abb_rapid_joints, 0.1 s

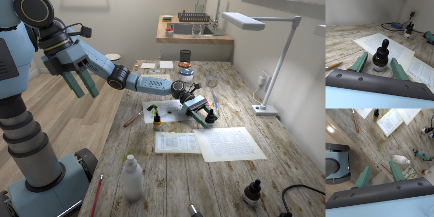R joints 116 -7 -100 76 -74 69 153, 440 165 1018, 24 23 -94, 91 28 30, 54. L joints 25 37 12 53 88 -38 112, 600 587 788, 95 -7 -30, -8 -100 -1, 66. Torso joints 199. Camera 899 -1 1268, -58 59 -56, 70 71 2
T_ROB_R: MoveAbsJ [115.7,-7.0,-100.3,75.5,-73.6,68.5,153.4], vmax, fine, tool0;
T_ROB_R: g_MoveTo 54.0;
T_ROB_L: MoveAbsJ [25.1,37.4,12.5,52.7,87.9,-38.0,112.2], vmax, fine, tool0;
T_ROB_L: g_MoveTo 66.0;
Set_torso [198.8];

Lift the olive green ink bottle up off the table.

T_ROB_L: g_MoveTo 26.0;
